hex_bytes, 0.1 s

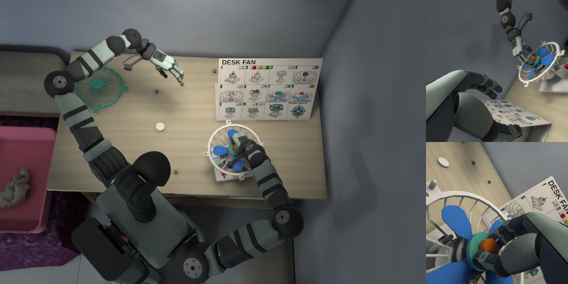R 162 1400 531, -1 100 1, -30 -1 95, 20, tips 21 23 104, 19 57 105, 3 54 105, -8 37 47. L -84 1267 753, 36 92 -15, -84 39 38, 53, tips 12 -6 104, 20 -72 105, 5 -72 105, -8 -34 55. Base. Camera 1580, 5 93 37, 100 -5 0

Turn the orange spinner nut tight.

8097F38008017E988AED682C76284D80D86782680084D833800800800800800800800800800580800800800800800800800800800800800800800800800
